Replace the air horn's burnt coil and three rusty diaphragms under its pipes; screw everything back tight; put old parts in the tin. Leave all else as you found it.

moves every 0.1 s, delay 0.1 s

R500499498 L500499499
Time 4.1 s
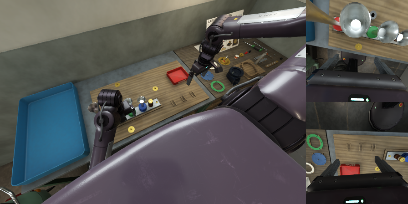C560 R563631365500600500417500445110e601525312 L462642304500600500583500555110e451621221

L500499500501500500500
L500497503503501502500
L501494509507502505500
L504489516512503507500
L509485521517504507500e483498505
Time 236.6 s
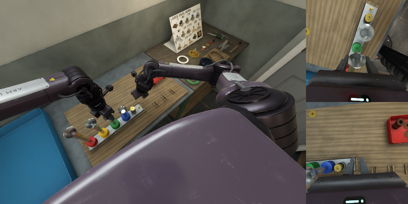C560 R477654352475593528575500566016e569583328 L441642310500600500589500453051e397544257

L499500498500446500500e498512499
L499500498500449500511
L500500498500470500500
hold
hold
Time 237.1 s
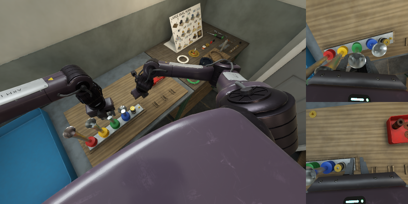C560 R477654352475593528575500566016e570583328 L441641310500600501592500539052e396549256

L500499498
hold
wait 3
L500499499500523500500e502491504
L500499499500546500500e506476506
L500499498500554500500
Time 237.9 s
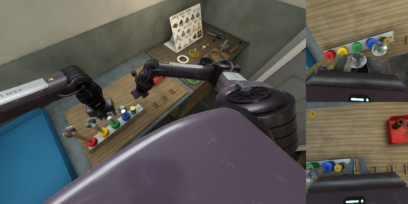C560 R477654352475593528575500566016e570583328 L441642310500600500597500526062e396547257

L500499498500555500500e507483505
L500500499500554500500
L500499499500554500500
L500499498500554500500
L499500498501554500500
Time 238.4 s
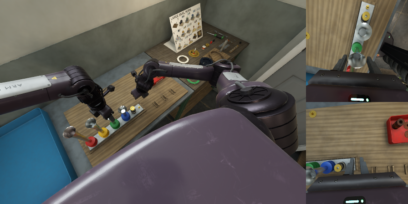C560 R477654352475593528575500566016e570583328 L441642310500600500571500429062e400537259

L500499498501554499500
L500499498500554500500
L500499498500554500500e512485506
L500500498500554500500
L499499499500554500500
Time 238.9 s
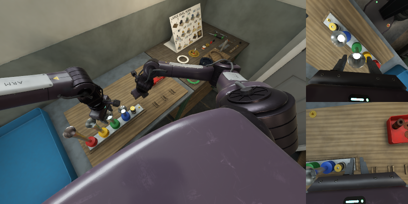C560 R477654352475593528575500566016e570583328 L441642310500600500475500403062e404529261

L499499499500554500500e505495502
L499499498500554500500e501501501
L500500498500555499500e500502501
L500500499501555499500e500502501
L500499498501554500500e502499501
